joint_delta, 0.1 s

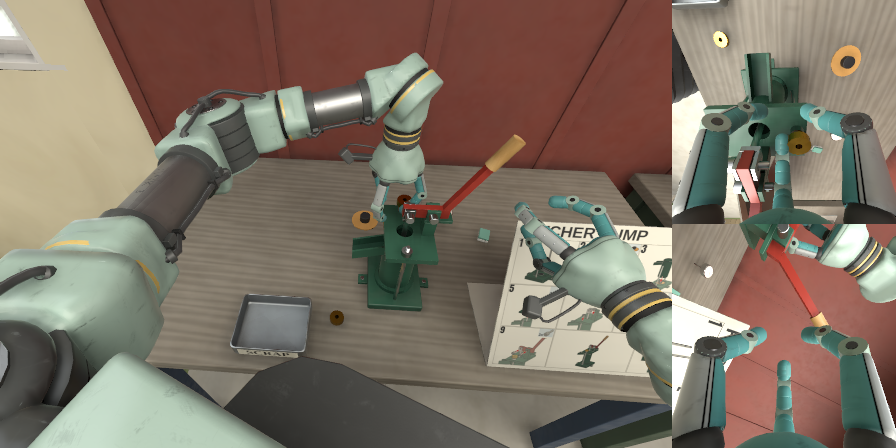R joints 76 55 -100 131 -11 -46 110, 529 -88 316, 77 63 -11, 9 7 99, 46, tips 0 -31 147, 27 16 147, -27 16 147. L joints 80 27 -76 84 -141 122 64, 555 141 212, -2 -1 -100, 64 77 -2, 40, tips 0 30 146, 26 -15 147, -21 -14 145. Torso joints 460. Base. Head 26 48. Camera 94 35 674, 60 29 -74, 44 -90 0

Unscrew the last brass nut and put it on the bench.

R501499500500502498499500t500500500i499499500m500500500 L520465478440516475403478t500488496i485509494m509508496 B500500500
